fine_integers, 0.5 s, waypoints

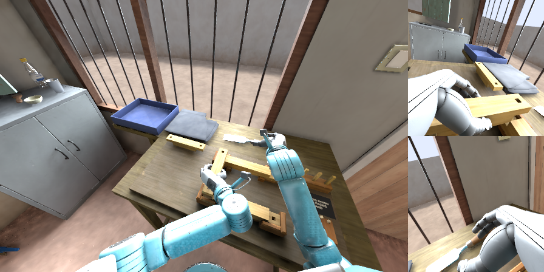R 506 -300 187, 79 22 -58, 26 -96 0, 56, tips 15 11 124, 21 82 125, 4 82 126. L 454 -110 92, 71 -41 -57, -50 -87 0, 34, tips 15 -21 124, 21 -69 125, 4 -70 126. Base. Head -9 43. Camera 147 -13 576, 72 -11 -68, -15 -99 0
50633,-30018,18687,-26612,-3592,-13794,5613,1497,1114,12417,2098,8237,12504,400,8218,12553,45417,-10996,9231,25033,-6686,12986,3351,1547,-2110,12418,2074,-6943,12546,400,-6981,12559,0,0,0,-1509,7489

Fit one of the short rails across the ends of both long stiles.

50638,-30008,18671,-26613,-3593,-13794,5604,1504,1037,12414,2095,8249,12504,393,8281,12553,45527,-10729,7894,25183,-6732,12786,1873,1916,-5772,11052,2004,-4512,11730,400,-5380,11958,2,1,2,-1514,7491
